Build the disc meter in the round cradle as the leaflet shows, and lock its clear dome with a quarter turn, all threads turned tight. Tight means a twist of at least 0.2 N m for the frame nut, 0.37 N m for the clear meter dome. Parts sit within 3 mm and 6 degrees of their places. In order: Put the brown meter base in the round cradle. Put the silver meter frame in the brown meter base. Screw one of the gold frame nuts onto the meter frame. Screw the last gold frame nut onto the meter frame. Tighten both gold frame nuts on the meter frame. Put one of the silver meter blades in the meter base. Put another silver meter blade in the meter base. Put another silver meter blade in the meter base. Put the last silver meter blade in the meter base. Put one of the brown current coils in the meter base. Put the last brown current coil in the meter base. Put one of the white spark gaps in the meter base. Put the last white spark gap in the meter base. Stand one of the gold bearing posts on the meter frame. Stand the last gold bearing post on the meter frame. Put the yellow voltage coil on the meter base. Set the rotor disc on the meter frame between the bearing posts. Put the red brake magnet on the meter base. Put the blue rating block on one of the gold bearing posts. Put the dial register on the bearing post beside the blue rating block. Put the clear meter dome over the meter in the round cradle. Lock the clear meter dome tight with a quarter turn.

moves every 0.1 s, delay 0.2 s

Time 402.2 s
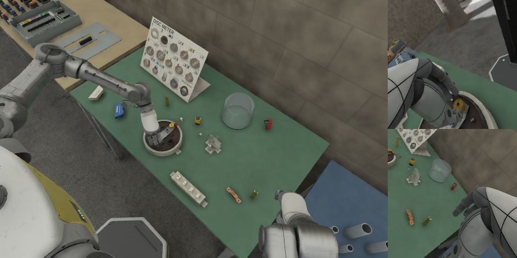C558 R564682295500600500523500597054t511502634i516599635m507547580r489543571e525610192 L454741392502600495464506593027t515471634i525428635m506428635r489428631e369653426

L499502499
hold
hold
Lt500499500i500502500m500502500r500501500
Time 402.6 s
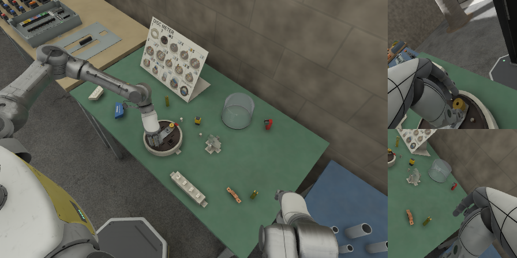C558 R564682295500600500523500597054t511502634i516599635m507547580r489543571e525610192 L455742392502600494463506593027t515471634i525428635m506428635r489428631e369654425

Lt501496500i500505500m500505500r500504500
L499500500i500505500m500505500
Lt501496500i500505500m500505500r500504500
Lt501496500i500505500m500505500r500504500
Lt500501500i500505500m500505500r500504500
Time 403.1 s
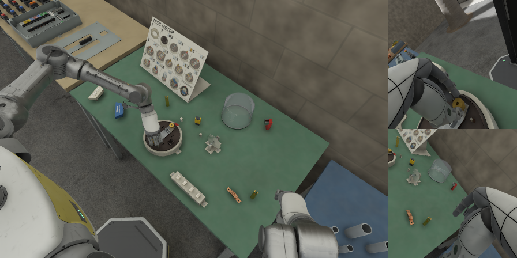C558 R564682295500600500523500597054t511502634i516599635m507547580r489543571e525610192 L455742392502600494463506593019t516467634i525433635m506433635r489432631e369654425

Lm500505500r500504500
Li500500499m500505500r500504500
Lm500505500r500504500
Lt501492499i499505499m500502499r500505500
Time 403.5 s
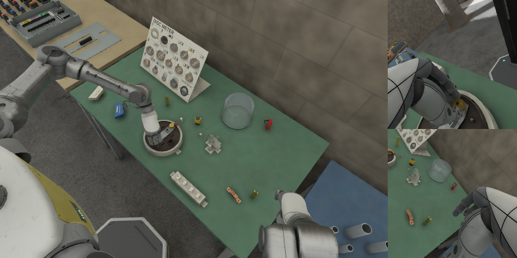C558 R564682295500600500523500597054t511502634i516599635m507547580r489543571e525610192 L455742392502600494463506593014t515468634i525437636m506439636r489436631e369654425

Lt501491498i499506499r500506500
Lt501492498
Lt500493498i500504499m500504498r500504500
Lt500494499i500504499m500503499
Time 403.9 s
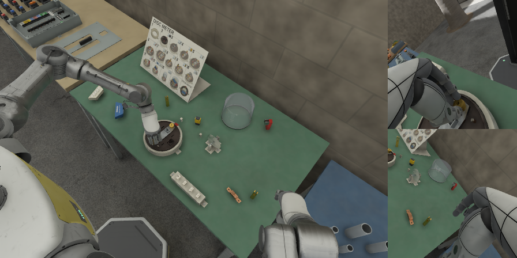C558 R564682295500600500523500597054t511502634i516599635m507547580r489543571e525610192 L455742392502600494463506593010t516465634i524440635m507440636r489443631e369654425

Lt500494499
L498501500t500494499i499504499m500503499
Lt500494498
Lt500493498i499505498m500504498
L498503500t500492497
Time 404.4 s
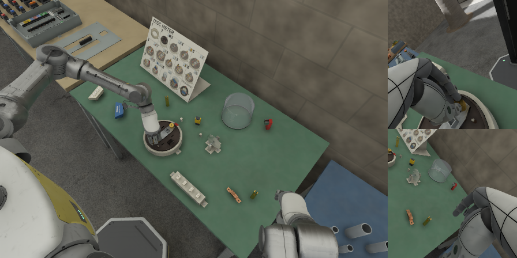C558 R564682295500600500523500597054t511502634i516599635m507547580r489543571e525610192 L455742392502600494464506593004t517461633i525442635m507441636r489446631e369654425

L498504500t500491497i499506498
L498505500t500490497m499505498
L498507500t501489496i499507497
L498508500t501487496i499508497
L498509500t501486495
Lt501485495m500504498
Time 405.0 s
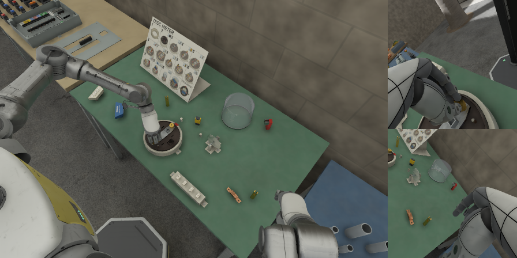C558 R564682295500600500523500597054t511502634i516599635m507547580r489543571e525610192 L455742392503600494463506593003t517461633i525442635m506442635r489446631e370654425

Lt501484494i498510496
Lt501483494
Lt501482493i497511495m500505497
Lt501481492
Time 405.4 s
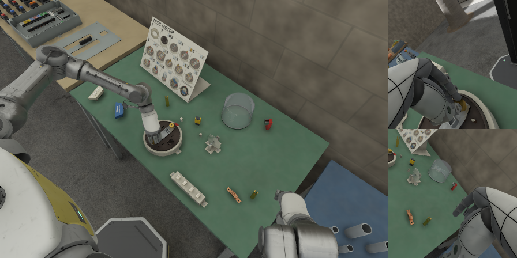C558 R564682295500600500523500597054t511502634i516599635m507547580r489543571e525610192 L455742392502600494463506593002t517460633i525442635m506443635r489446631e370655425

L497511500t502480492i497512495
L498513499t502479492m500506497
L498514499t502478491i497513494
L497516500t502477490i497514494
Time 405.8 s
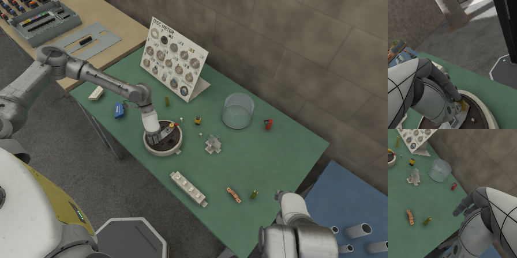C558 R564682295500600500523500597054t511502634i516599635m507547580r489543571e525610192 L455742392502600494463506593002t517460633i525441635m506442635r489446631e370655425

Lt502476490m500507497
Lt502475489i497515493m500507496
Lt502474488i497516493
Lt503473488m500508496
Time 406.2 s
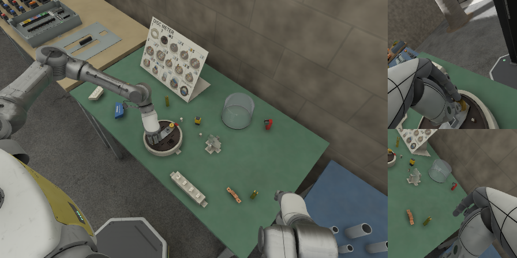C558 R564682295500600500523500597054t511502634i516599635m507547580r489543571e526610192 L455742392503600494463506593002t517460633i525441635m506442635r489446631e370655425

L498516500500501500500t503473488
L498516499500506500500t503473488
L497516499500513500500t503473488
L498516500500516500500t503473488
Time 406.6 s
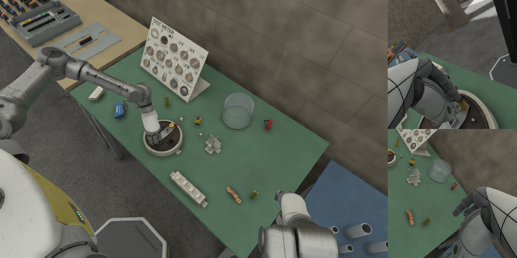C558 R564682295500600500523500597054t511502634i516599635m507547580r489543571e526610192 L455742392502600494464506593002t517460633i525442634m506442635r489446631e370655425

L498516500500517500500t503473488e519509496
L498516500500517500500t503474488e520507496
L498516500500517500500t503473488
L498516500500517500500t503474488
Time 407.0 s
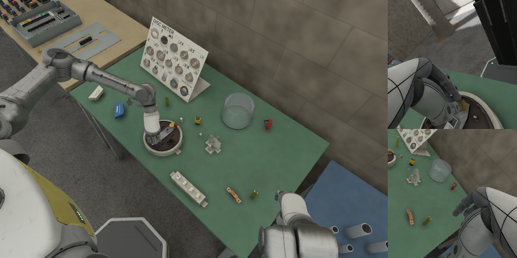C558 R564682295500600500523500597054t511502634i516599635m507547580r489543571e526610192 L455742392501600494483506598002t517460633i525441635m506442635r489446631e376656424

L498516500500516500500t503474488
L498516500501512500500t503474488
L498516500501509500500t503474488
L497516500500507499500t503474488
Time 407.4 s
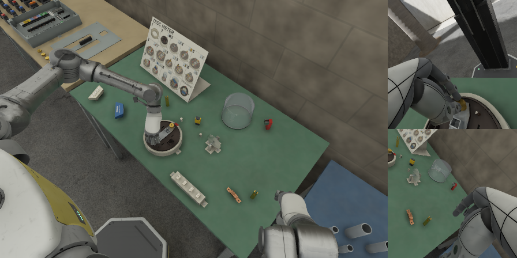C558 R564682295500600500523500597054t511502634i516599635m507547580r489543571e526610192 L455742392499600493506507600002t517460632i525441635m506443635r489446631e383657423

L497516501500506499500t503474488
L497516501500506500500t503474488
L497516500500507500500t503474488
L497516500500511499500t503474488
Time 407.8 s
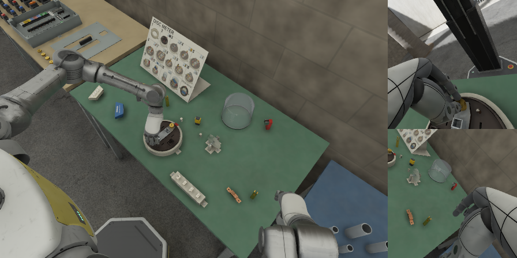C558 R564682295500600500523500597054t511502634i516599635m507547580r489543571e526610192 L455742392499600494516507599001t517460632i525441635m506443634r489446631e385657423

L497516500500514499500t503474488
L497516501501510500500t503474488
L497516501501505500500t503474488
L497516501500502499500t503474488
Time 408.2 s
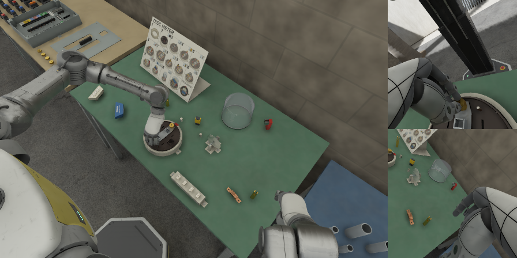C558 R564682295500600500523500597054t511502634i516599635m507547580r489543571e526610192 L455742392498600493529507595001t517459632i525441635m506445634r489446631e389657422

Lt503474488
L497515501t502475489m500505497
L497509501t501483493i498510495m500500498r500495501
L497502501t499499499i500498499m500490500r500488501e501498500
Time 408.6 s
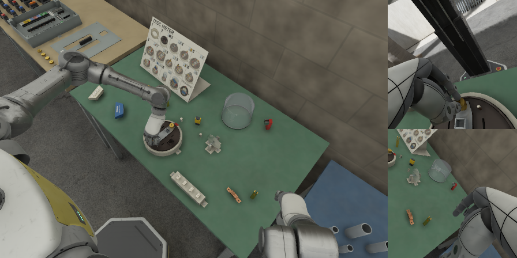C558 R564682295500600500523500597054t511502634i516599635m507547580r489543571e526610192 L455742392498600494532507594000t517459632i525441635m506445634r489446631e390658422

L497500501t498510502i500489501m500489501r500483501
L497497500t498513502i500488501m500485502r500488499
L497492499t497516503i500488502m500491502r500493499
L498489498t499508501i500496500
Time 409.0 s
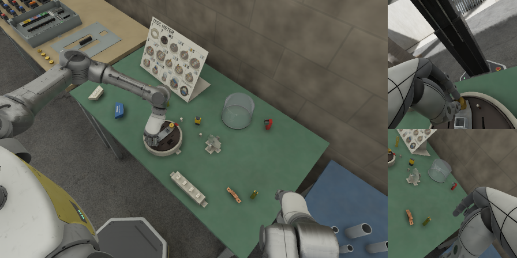C558 R565682296499600500523500597054t511502634i516599635m507547580r489543571e526610192 L455742392497600494533507594005t517458632i524438634m506437634r489435632e390656422

L498492499t500501500
Li500502500
L499500500t500498500
hold
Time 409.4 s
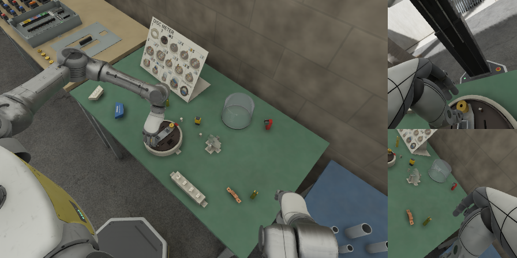C558 R564682295500600500523500597054t511502634i516599635m507547580r489543571e525609192 L454738392498600494533506594029t515473634i525427635m506429636r489428631e389655423

hold
hold
Le501508498
L499500500e496520496
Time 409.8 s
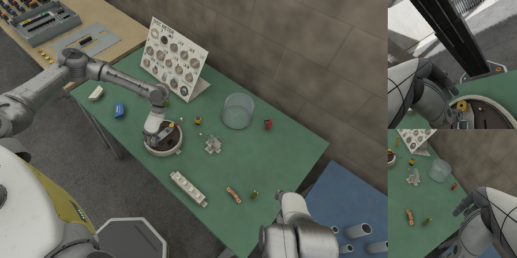C558 R564682295500600500523500597054t511502634i516599635m507547580r489543571e525609192 L455739392498600494533506594026t515471634i525429636m506429636r489428631e389655423

Le492528494
Le492533491
Le493534489
Le495531488
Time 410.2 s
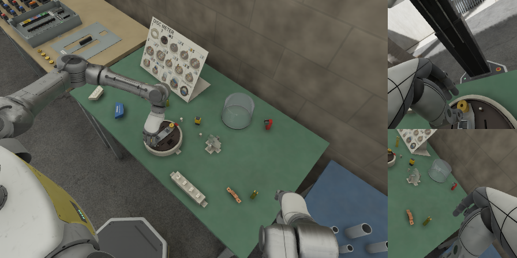C558 R564682295499600500523500597054t511502634i516599635m507547580r489543571e525609192 L455738392498600494533507594026t515471634i525429636m506429636r489428631e386661421

hold
hold
hold
L504499505500491500500
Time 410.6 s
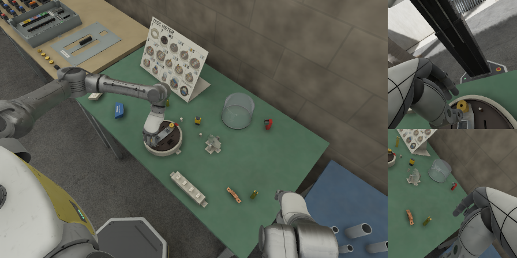C558 R564682295500600500523500597054t511502634i516599635m507547580r489543571e525609192 L455739392498600494533506594026t515471634i525429636m506429636r489428631e383672418

L509498511501480500500
L510498513501472500500
L509498513500467500500
L509498513500466499500
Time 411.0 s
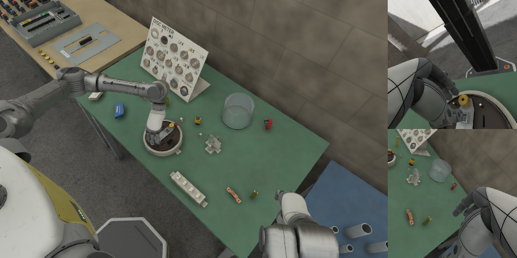C558 R564682295499600500523500597054t511502634i516599635m507547580r489543571e525609192 L458738395498600494514506599026t515471634i525429636m506429636r489428631e382673418

L509498512500465499500
L509498512500465499500
L509498512500465499500
L510498511500465499500
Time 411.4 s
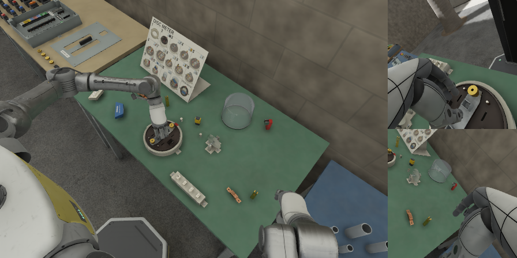C558 R564682295500600500523500597054t511502634i516599635m507547580r489543571e525609192 L462738400501600494464506593026t515471634i525429636m506428636r489428631e372674418

L510498512501465499500
L510499512501465499500
L509499511501465499500
L509500511500465498500
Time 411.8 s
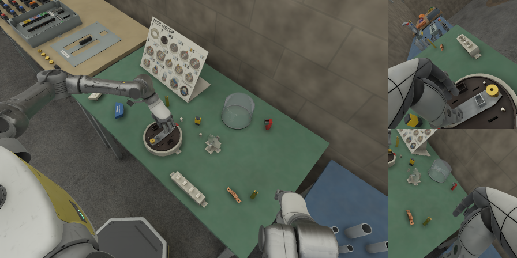C558 R564682295499600500523500597054t511502634i516599635m507547580r489543571e525609192 L467737406503600496422505563026t515471634i525429636m506429636r489428631e363676417

L510501511501465498500
L510502510501465499500
L510503510501467499500
L509507508501473499500
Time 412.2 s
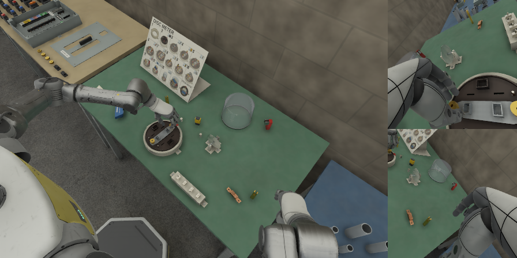C558 R564682295500600500523500597054t511502634i516599635m507547580r489543571e525609192 L472738411505600498401505516026t515471634i525429636m506428636r489428631e357683413

L506509506501481499500
L502506503501490500500
hold
hold
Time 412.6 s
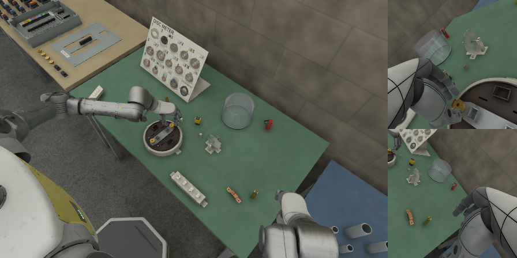C558 R564682295500600500523500597054t511502634i516599635m507547580r489543571e525609192 L476741414506600500402505481026t515471634i525429636m506428636r489428631e360695405

hold
L499502500t500499500i500501500m500501500r500501500
L498505501500500499500
L498507501
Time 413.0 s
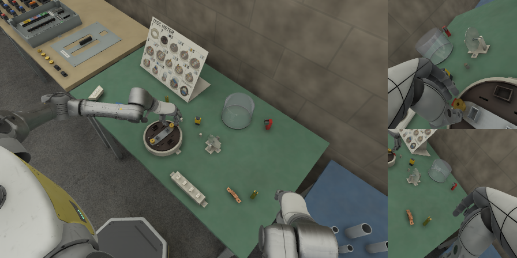C558 R564682295500600500523500597054t511502634i516599635m507547580r489543571e525609192 L476741415505600501402505480026t515471634i525429636m506429636r489428631e360696404

L498506500t500498500i500503500m500502500r500501500
L499503500t501495500i500506500m500505500r500505500
Li500506500m500505500
Lt501495500m500506500r500505500
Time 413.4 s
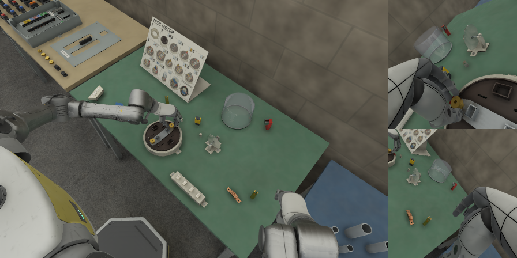C558 R564682295500600500523500597054t511502634i516599635m507547580r489543571e525609192 L475744415506600501402506480022t515469634i525431636m506430636r489429631e360697403

L498500500t500500499i500501500m500506500r500505500
Li500501499m500506500r500505500
Lt501494498i500506498m500501499r500506500
Lt502484497i499510497m500502498r500505500
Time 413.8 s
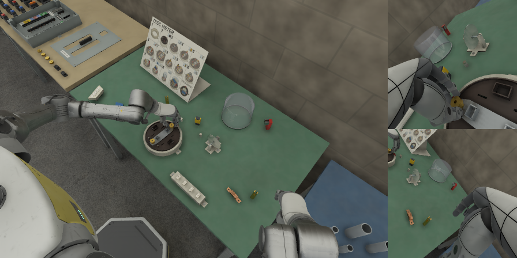C558 R564682295500600500523500597054t511502634i516599635m507547580r489543571e525609192 L476744415506600501402506480017t515468634i525433636m506437636r489436631e360697403

L498499500501501500500t502480495i498512497m500503498
L499499500501508500500t502481495m500504498
L500499500500516500500t502483495i498513496
L500500501499524500500t502482494i498514495
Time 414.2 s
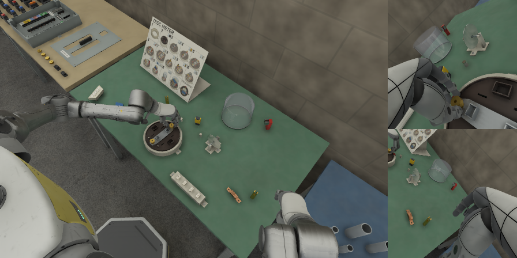C558 R564682295500600500523500597054t511502634i516599635m507547580r489543571e525609192 L475744415506600502402506482014t516465634i525433636m506437635r489441631e359697403

L499500501499529500500t502479493i498515495m500505498
L499500501500532500500t502477492i498516494
L500500501500533500500t502477492
L500500501499534500500t502477492e528479512
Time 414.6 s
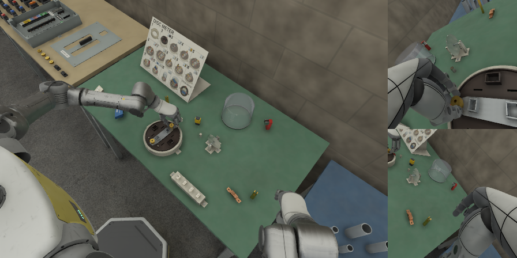C558 R564682295500600500523500597054t511502634i516599635m507547580r489543571e525610192 L476744415506600499402506519014t516465634i525434636m506438635r489442631e361686412

L500500501499534500500t502477492m500505498
L500499500499534500500t502478492i496517494
L500499499500534500500t502478492
L500500499500535500500t502478492
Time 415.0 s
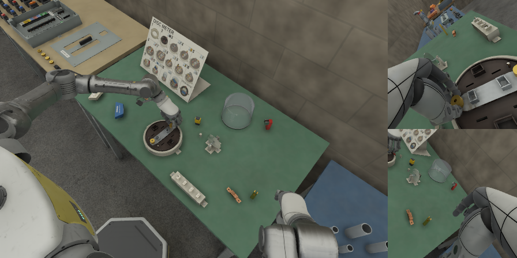C558 R564682295500600500523500597054t511502634i516599635m507547580r489543571e525610192 L476744415505600497423506563013t516464634i527433636m506438635r489442631e371676418

L500500499500535501500t502478492
L500500499500534501500t502478492i497518493
L499500499500534501500t502479492
L499500499500534501500t502478492
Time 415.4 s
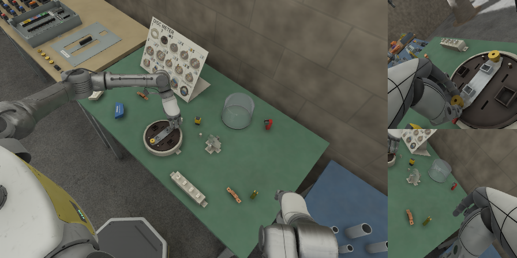C558 R564682295500600500523500597054t511502634i516599635m507547580r489543571e525610192 L476744415503600494464506593013t516464634i525433636m506438635r489442631e387674416

L499500499500531501500t501484495i498514495m500504498
L499499499500519501500t500494499i499505499m500501500
L498499499501508501500t500501500i500499500m500499500
Lr500499500
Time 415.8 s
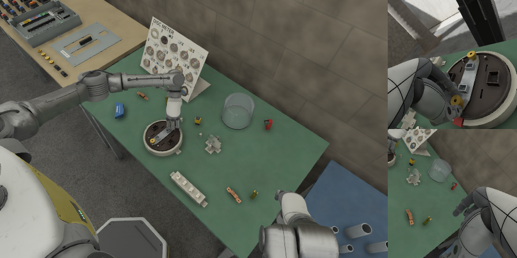C558 R565682295500600500523500597054t511502634i516599635m507547580r489543571e525610192 L477744415500600493508507599013t516464634i525433636m506438635r489442631e405671411

L498500500i500499500m500499500r500498500
Lt500500499m500499500
Lt500503500i500497500m500497500r500496500
Lt499505500i500495499m500492500r500493500
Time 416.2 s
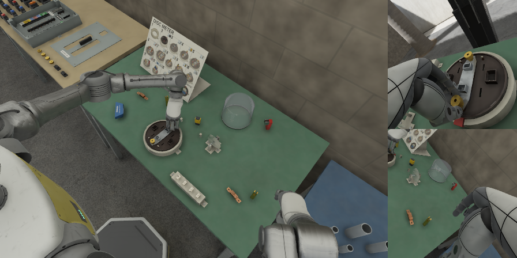C558 R564682295500600500523500597054t511502634i516599635m507547580r489543571e525609192 L476744415499600494512506599017t516466634i525431637m506436635r489440631e408671410

Li499496499r500490500
Lt500501500m500496500r500492500
L498498499t500501500i500497500m500499500r500494500
L498496499
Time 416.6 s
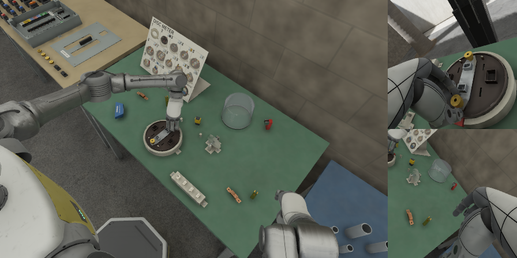C558 R564682295499600500523500597054t511502634i516599635m507547580r489543571e525609192 L477744415499600494511506599026t515471634i525429635m506429635r489432631e408671410

L498493499500498499500
L498493499500488499500i500499500e486497508
L497494499500476500500i500502500
L496495500499469500500
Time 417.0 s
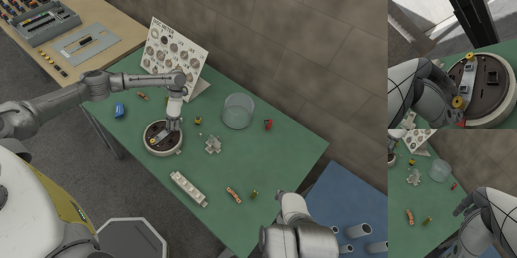C558 R564682295499600500523500597054t511502634i516599635m507547580r489543571e525609192 L477742415500600494508506599028t515471634i525426635m506429635r489428631e406670411

L496497500499465499500t500499500
L497498500500463499500
L497498500500462499500
L498498500500462499500e459503505
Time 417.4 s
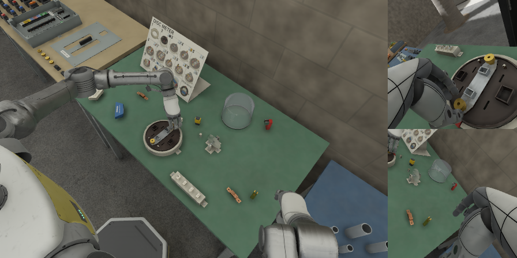C558 R564682295499600500523500597054t511502634i516599635m507547580r489543571e525609192 L476741415502600495462506593026t515471634i525428635m506429635r489428631e391672416

L498499500500463499500
L498500499499465499500
L498500499499470499500
L498499499500482499500
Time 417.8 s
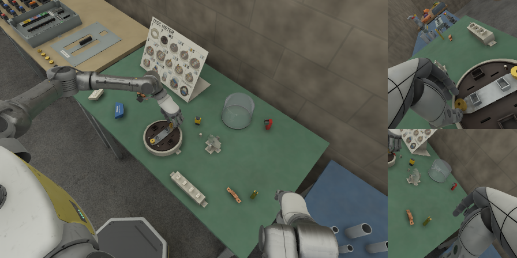C558 R564682295499600500523500597054t511502634i516599635m507547580r489543571e525609192 L476741415504600497420505559026t515470634i525428635m506429635r489428631e373673419

L499499499500493498500
hold
hold
L498501500
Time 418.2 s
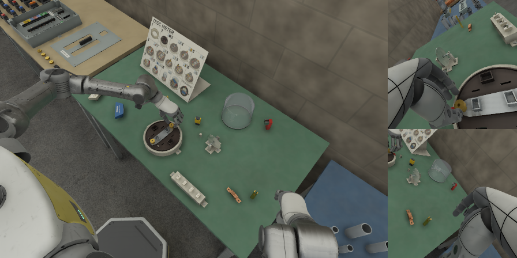C558 R564682295500600500523500597054t511502634i516599635m507547580r489543571e525609192 L476741415506600497408506539026t515470634i525428635m506429635r489428631e366675418

L498503500
L498503500
hold
L499500500
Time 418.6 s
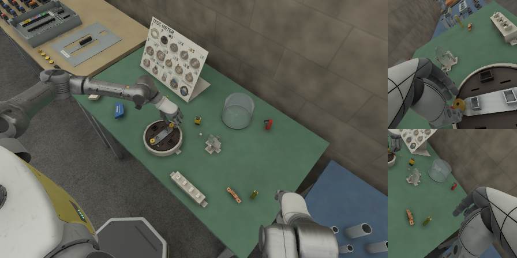C558 R564682295500600500523500597054t511502634i516599635m507547580r489543571e525609192 L476742415506600497408507540026t515470634i525428635m506429635r489428631e365676418

L499500500t500499500i500501500m500502500r500502500
Lt501496500i500504500m500505500r500505500
Li500504500m500505500
Lt501496500i500504500m500505500r500505500
Lt500501500i500504500m500505500r500505500
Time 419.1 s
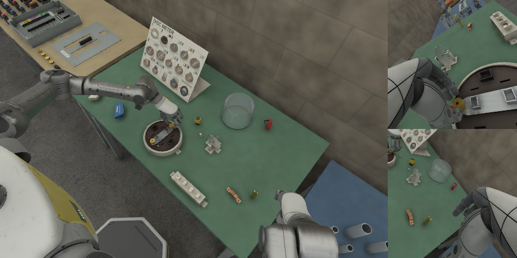C558 R564682295500600500523500597054t511502634i516599635m507547580r489543571e525609192 L476742415506600497408507540023t515469634i525429635m506431636r489430631e365676418

Li500504500m500505500r500505500
Li500505500m500506500r500505500
Li500501500m500506500r500505500
Lm500501499r500505500
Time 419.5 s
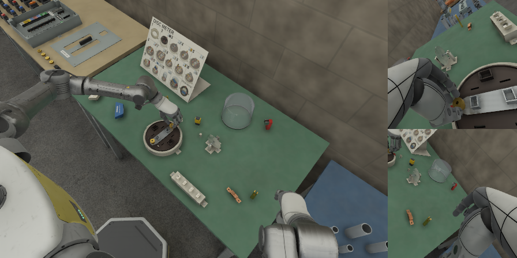C558 R564682295500600500523500597054t511502634i516599635m507547580r489543571e525609192 L476742415506600497408507540016t516468634i525434635m506437636r489436631e365676418

Lt501492498i499504498m500501498r500504500
Lt501491498m500501498
Lt501492498
Lt500495499m500503499r500501500
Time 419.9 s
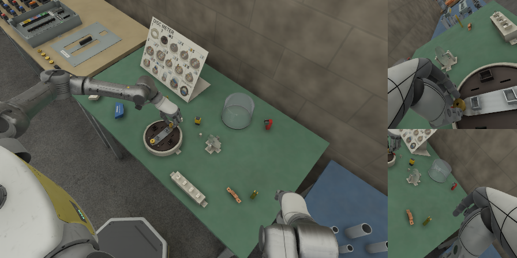C558 R564682295500600500523500597054t511502634i516599635m507547580r489543571e525609192 L476742415506600497408507540014t515468634i525436635m506440635r489442631e365676418

Lt500495499i500502500m500502500
Lt500495499i500503500m500503499
Lt500494499
Lt500494498i500503499
Lt500494499i499503499m500503499
